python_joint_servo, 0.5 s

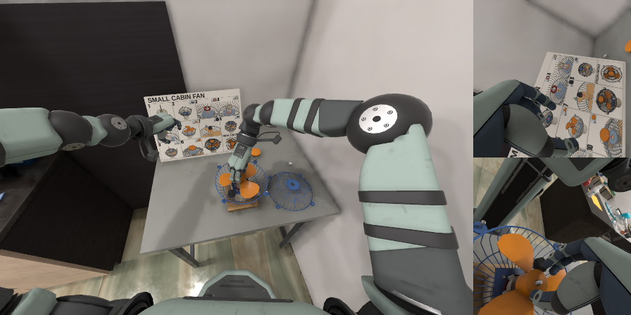R joints 126 3 39 78 4 -77 -124, 444 -4 158, -1 0 -100, -86 51 1, 32, tips 13 17 104, 20 61 105, 5 61 105, -8 34 56. L joints 165 38 11 121 7 6 -57, 541 226 252, 41 1 -91, -79 50 -35, 31, tips 13 -9 104, 13 -69 105, 5 -37 62, -8 -34 56. Torso joints 670. Base. Camera 133 4 601, 66 1 -75, 2 -100 0
right.servo_j([2.197, 0.059, 0.680, 1.369, 0.064, -1.336, -2.159])
right.gripper.move(0.032)
right.move_thumb(0.013, 0.017, 0.104)
right.move_index(0.020, 0.061, 0.105)
right.move_middle(0.005, 0.061, 0.105)
right.move_ring(-0.008, 0.034, 0.056)
left.servo_j([2.877, 0.666, 0.187, 2.106, 0.120, 0.112, -0.986])
left.gripper.move(0.031)
left.move_thumb(0.013, -0.009, 0.104)
left.move_index(0.013, -0.069, 0.105)
left.move_middle(0.005, -0.037, 0.062)
left.move_ring(-0.008, -0.034, 0.056)
torso.move(0.670)
base.move(0.000, 0.000, 0.000)

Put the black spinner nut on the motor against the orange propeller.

right.servo_j([2.203, 0.063, 0.681, 1.374, 0.072, -1.333, -2.146])
right.gripper.move(0.022)
right.move_thumb(0.013, 0.022, 0.104)
right.move_index(0.020, 0.056, 0.105)
right.move_middle(0.005, 0.055, 0.105)
left.move_thumb(0.012, -0.009, 0.104)
